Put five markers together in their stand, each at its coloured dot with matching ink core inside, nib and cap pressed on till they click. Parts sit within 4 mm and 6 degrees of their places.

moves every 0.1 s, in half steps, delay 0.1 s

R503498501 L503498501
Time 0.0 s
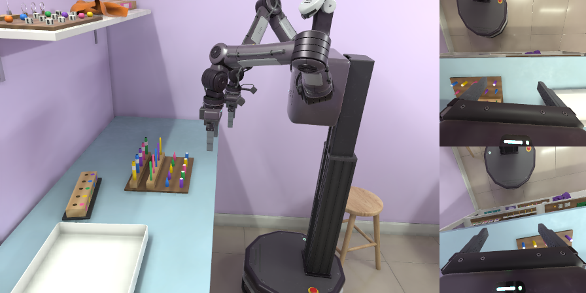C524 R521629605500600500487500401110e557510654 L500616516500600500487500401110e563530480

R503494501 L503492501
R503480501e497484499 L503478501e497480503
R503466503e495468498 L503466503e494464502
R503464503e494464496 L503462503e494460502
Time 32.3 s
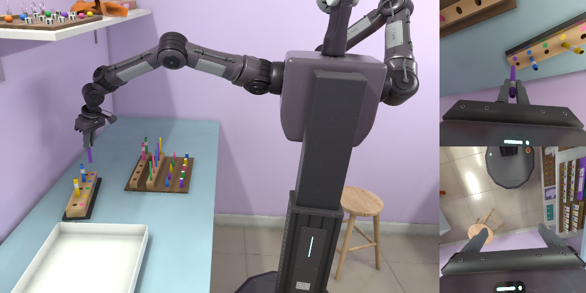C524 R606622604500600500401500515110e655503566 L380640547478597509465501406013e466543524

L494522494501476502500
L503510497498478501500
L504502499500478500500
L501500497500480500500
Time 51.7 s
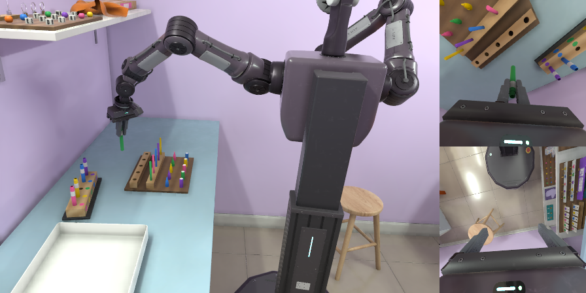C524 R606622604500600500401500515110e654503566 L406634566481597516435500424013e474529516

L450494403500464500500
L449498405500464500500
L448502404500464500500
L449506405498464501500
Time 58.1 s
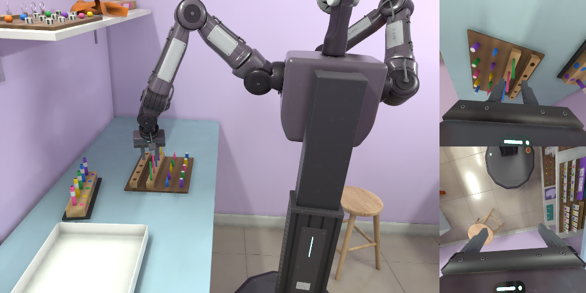C524 R606622604500600500401500515110e654503566 L441646543493592538402500482036e479515532

hold
hold
hold
L502508499500500500482
L502520499
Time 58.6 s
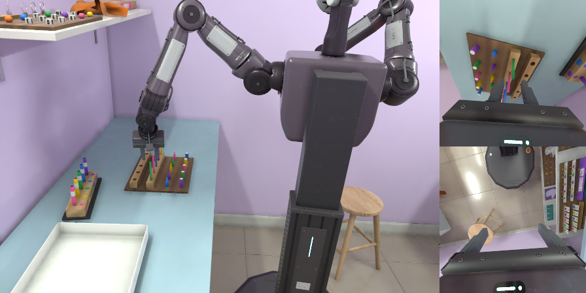C524 R606622604500600500401500515110e654503566 L441646543494592538401500486036e479516533

L501524497
L501520497
hold
L503500497
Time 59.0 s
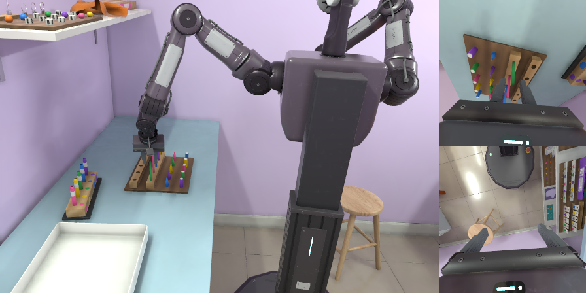C524 R606622604500600500401500515110e654503566 L441651543495592538401500486024e476519532

L503498497501498502488
hold
L501498497500500500500
hold
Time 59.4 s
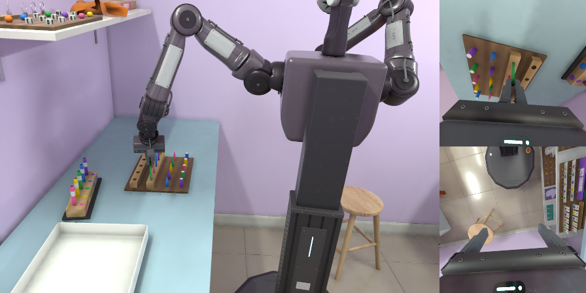C524 R606622604500600500401500515110e654503566 L441651543494592538401499485007e476519532

L502498499500500500497
L502488499500496500500
L501474497500494500500
L503458497500492500506
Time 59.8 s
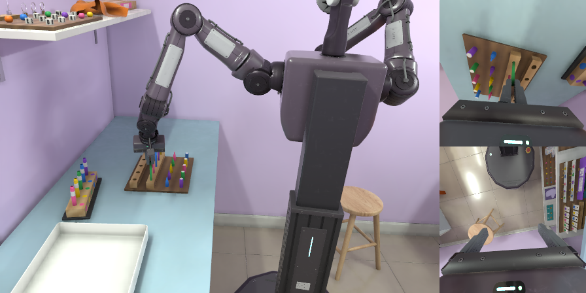C524 R606622604500600500401500515110e654503566 L441651543494592538401500484006e477518532

L499442498500492500500
L487426498502488499500e536458519
L472418499502480499500e534462539
L451422500500472500500e530470526
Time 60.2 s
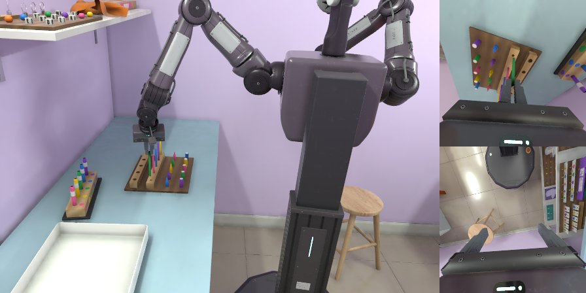C524 R606622603500600500401500515110e654503566 L440638543491592538403500477007e484510534

L429430497500468500500e524478502
L418438490502466499500e514490487
L415444480502464499500e504496482
L414450472500464500500
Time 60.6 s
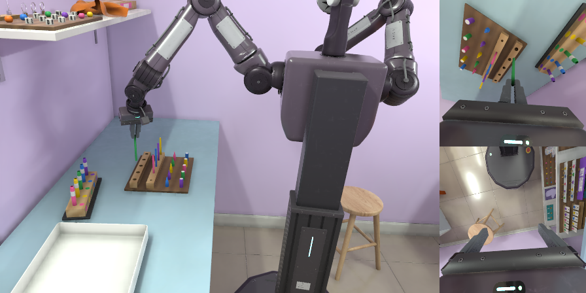C524 R606622604500600500401500515110e654503566 L425623543483592534411500454007e489504536

L414456464500464500500
L416462457501464502500
L419466449501464502500
L422478440500464500500
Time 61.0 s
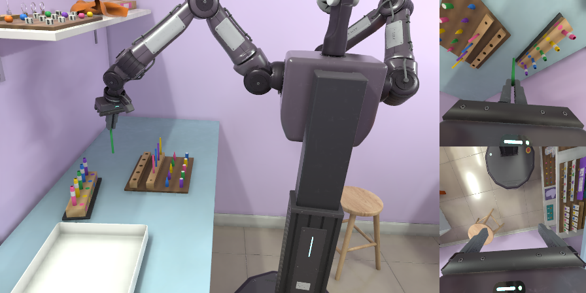C524 R606622604500600500401500515110e654503566 L406613535474592529427501431007e488506530

L430492437498464501500
L448514448499468503500e471534489
L468534462501474502500e473534496
L487534479500482500500
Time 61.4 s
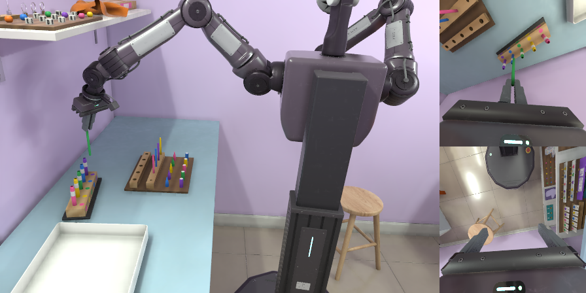C524 R606622603500600500401500515110e654503566 L390612522467592520448500415007e482512525

L497522492498490501500
L503510497499492503500
L503504497501492502500
L503500497500492500500
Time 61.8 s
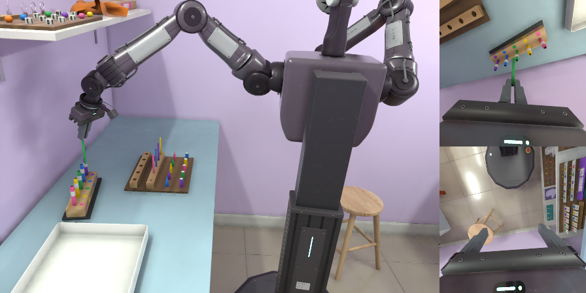C524 R606622604500600500401500515110e655503566 L388617520465592516457500409007e480515525

L501498497500492500500
hold
hold
hold
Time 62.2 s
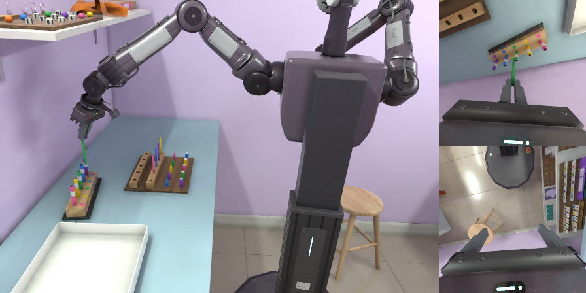C524 R606622604500600500401500515110e655503566 L388618520464592515462500407007e480515526

L490500497
L480504498
L476508498
L475510496e485526480
